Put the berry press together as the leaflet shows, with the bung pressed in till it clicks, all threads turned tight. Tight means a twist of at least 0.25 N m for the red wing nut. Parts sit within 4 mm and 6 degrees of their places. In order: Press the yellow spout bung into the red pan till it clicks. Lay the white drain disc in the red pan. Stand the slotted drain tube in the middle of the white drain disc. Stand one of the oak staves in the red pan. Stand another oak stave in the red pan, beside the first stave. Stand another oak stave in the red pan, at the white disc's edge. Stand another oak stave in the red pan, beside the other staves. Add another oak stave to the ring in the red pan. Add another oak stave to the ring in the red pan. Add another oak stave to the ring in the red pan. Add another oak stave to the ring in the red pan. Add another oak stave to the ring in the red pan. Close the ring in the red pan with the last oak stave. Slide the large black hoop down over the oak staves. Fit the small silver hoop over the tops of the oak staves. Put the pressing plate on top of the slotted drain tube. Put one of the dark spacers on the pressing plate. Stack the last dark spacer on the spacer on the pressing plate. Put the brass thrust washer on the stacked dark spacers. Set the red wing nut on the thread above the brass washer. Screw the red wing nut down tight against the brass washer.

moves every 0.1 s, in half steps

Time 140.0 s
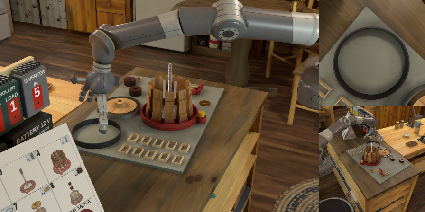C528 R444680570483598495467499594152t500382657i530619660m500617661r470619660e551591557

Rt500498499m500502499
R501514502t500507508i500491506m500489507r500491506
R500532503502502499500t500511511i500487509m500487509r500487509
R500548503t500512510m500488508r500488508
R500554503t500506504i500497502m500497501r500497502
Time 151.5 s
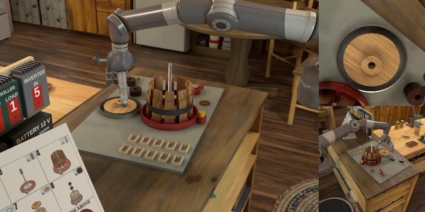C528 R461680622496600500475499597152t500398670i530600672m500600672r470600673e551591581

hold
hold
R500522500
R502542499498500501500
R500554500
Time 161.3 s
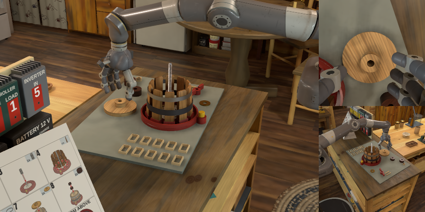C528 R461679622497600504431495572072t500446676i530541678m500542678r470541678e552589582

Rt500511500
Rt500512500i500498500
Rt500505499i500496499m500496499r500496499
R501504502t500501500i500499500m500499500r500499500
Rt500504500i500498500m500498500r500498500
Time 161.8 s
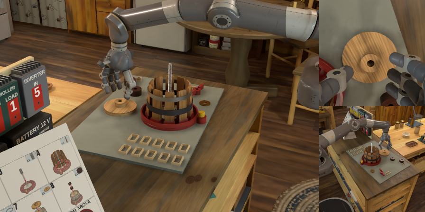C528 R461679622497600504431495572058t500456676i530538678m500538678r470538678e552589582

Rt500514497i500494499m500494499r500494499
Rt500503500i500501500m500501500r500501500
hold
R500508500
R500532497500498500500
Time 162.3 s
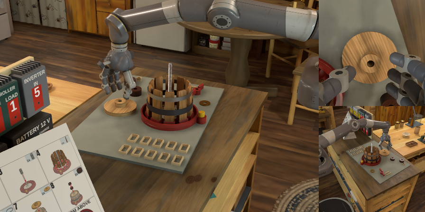C528 R461679622497600504431495572054t500460676i530538678m500538678r470538678e552589582

R500554497
R499552498
R498538501
R500518500
hold
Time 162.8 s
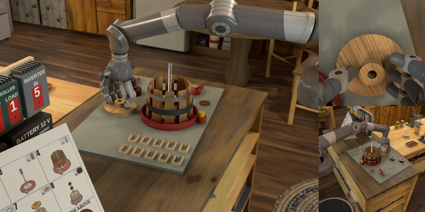C528 R461690621497600504430495572055t500459676i530538678m500538678r470538678e551596583

hold
Rt500506500i500495500m500494500r500494500
Rt500512500i500489500m500488500r500488500
Ri500489500m500488500r500488500
Rt500512500i500489500m500488500r500488500
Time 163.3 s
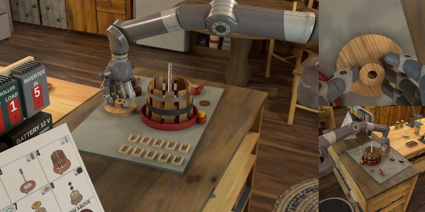C528 R461690621497600504430495572038t500468676i530529678m500530678r470528678e551595582

Rt500501500i500501500m500499500r500501500
Rt500507497i500500499m500496498r500499499
Rt500514495i500497498m500492497r500497498
Rt500518494i500493498m500490497r500493498
Rt500515495m500489497r500494498
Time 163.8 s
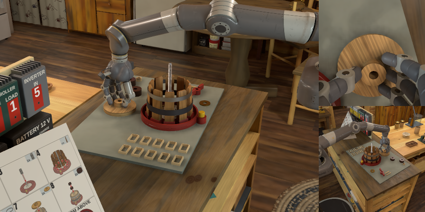C528 R461690621497600504430495572035t500473675i530524676m500532678r470522676e551595582

Rt500516495i500494499m500484496r500494499
Ri500495499m500482496r500495499
Rm500481496
hold
R500494500t500515495i500498500m500480495r500498500
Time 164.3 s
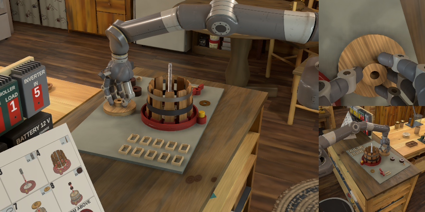C528 R461690621497600504430495572035t500474675i530518675m500533679r470517675e551595582

R500470500e501482492
R500442500
R504412499i500499500m500478494
R511394498
R517388496
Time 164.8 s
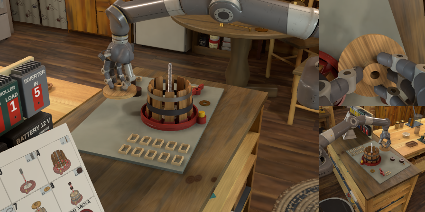C528 R462668621496600504430495572035t500475675i530517675m500533679r470515675e553583579

R526392491
R538396489
R549400484
R562408481
R573418477e555404453
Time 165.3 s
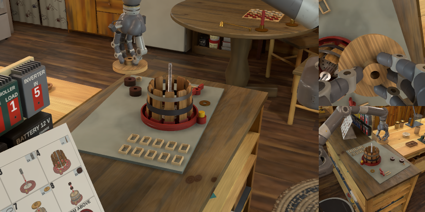C528 R475641617496600504430494572035t500475675i530517675m500533679r470515675e562557571

R583426476
R590436473502500499500
R599452470
R603466469
R600480469
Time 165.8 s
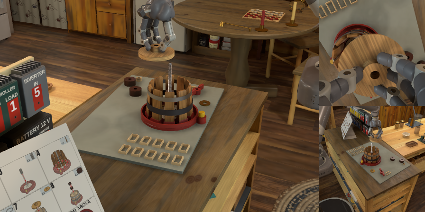C528 R501627609495600504430493571035t500475675i530517675m500533679r470515675e584532559

R588496474
R554520483
R522534495
R504526499
hold
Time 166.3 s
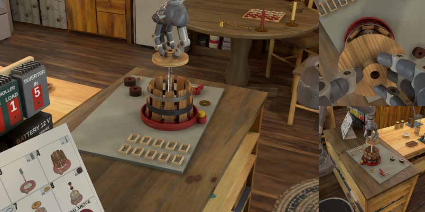C528 R511631606496600504430494571035t500475675i530517675m500533679r470515675e593526557

hold
hold
hold
R499502498
R499502498
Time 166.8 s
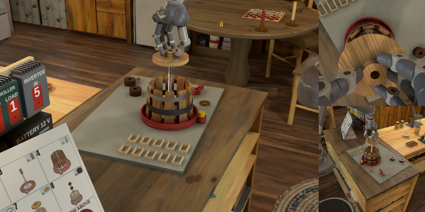C528 R511631606496600504430494571035t500475675i530517675m500533679r470515675e593526557

hold
hold
hold
R503510500503500503500
R503520500504500505500
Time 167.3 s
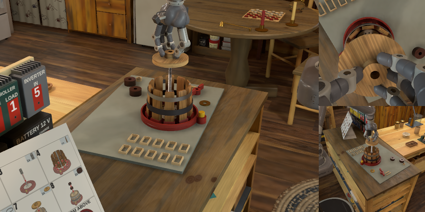C528 R511632606495600505430493571035t500475675i530517675m500533679r470515675e593526557

R503526500t500514496m500477494r500499500
R501530502
R500544503e485512495
R500558500e478518493
R500572500
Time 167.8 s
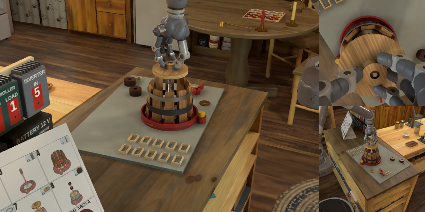C528 R511644606495600506430492571035t500475675i530517675m500533679r470514675e589529555

R500580500
R503574500t500515495i500499500m500476493r500499500
R503560500
R500544500
R500530500
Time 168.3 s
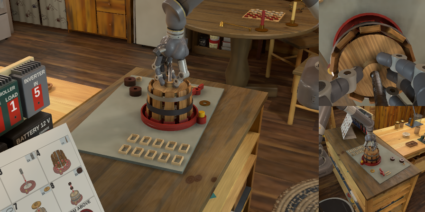C528 R511661606495600506430492571035t500475675i530516675m500533679r470513675e581535556

R501516502
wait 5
R500500500
hold
hold
Rt500507498m500487497
Rt500499500m500499500
Rt500498500i500502500m500501500r500502500
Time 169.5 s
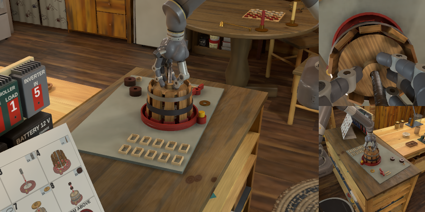C528 R511662606494600506430492571037t500473676i530516675m500534680r470513675e580536556

Rt500498500i500503500m500503500r500503500
Rt500497499i500505500m500504499r500505500
Rt500492500i500512501m500507499r500514501
Rt500485500i500520502m500512499r500523502
Ri500519502m500508499r500521502
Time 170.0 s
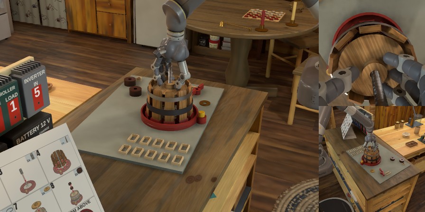C528 R511662606494600506430492571056t500463676i530531677m500543679r470531677e580536556

Rm500502500r500515502
Rt500494500i500507501m500497500
Rt500496501
Rt500496501
R501486502
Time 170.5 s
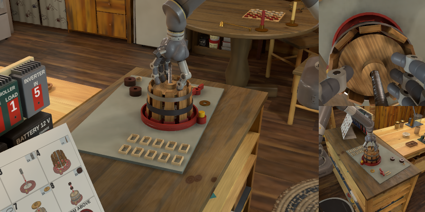C528 R511662606495600506430492571063t500455676i530541678m500542678r470541678e580536556

R501458502t500499500
R505444522500496500500i500502500m500501500r500502500
R513448558500490500500
R517474591499486498500e505492546
R516506608499482498500e484510558
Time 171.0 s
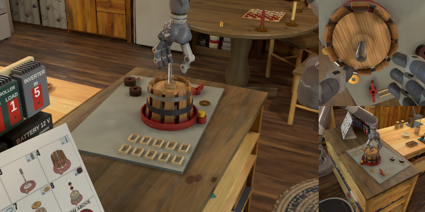C528 R514650621494600505425492565064t500455676i530542678m500543678r470542678e585531562

R509528614499480498500e472522569
R499534615499478498500e467534576
R479536608499476498500
R454538597500474500500
R428538575500476500500
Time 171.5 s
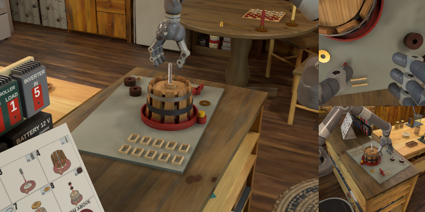C528 R508660649495600503412495546064t500455676i530542678m500543678r470542678e574544583

R404534548500478500500
R396530526501480502500
R404526511501484502500
R413522506501486502500
R422536504501488502500
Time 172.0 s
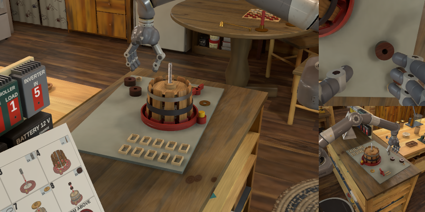C528 R482667656496600501405496531064t500455676i530543678m500543678r470543678e562569597

R433560505501490502500
R452570502501492502500
R476566500
R493546498
R499522498
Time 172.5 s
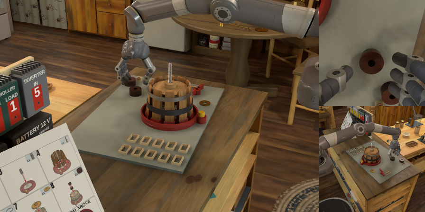C528 R474682656496600502404496527064t500455676i530543678m500543678r470543678e558590603

hold
hold
hold
R499528498500500503500
R497554497
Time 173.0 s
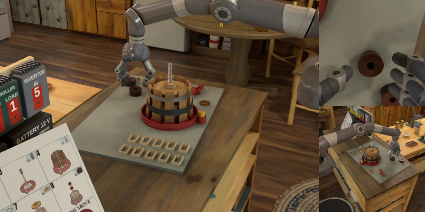C528 R474686656495600502404495527064t500455676i530543678m500543678r470543678e557590603

R499558498498500501500
R500542500
R503522500
hold
hold
Rt500504500i500496500m500495500r500496500
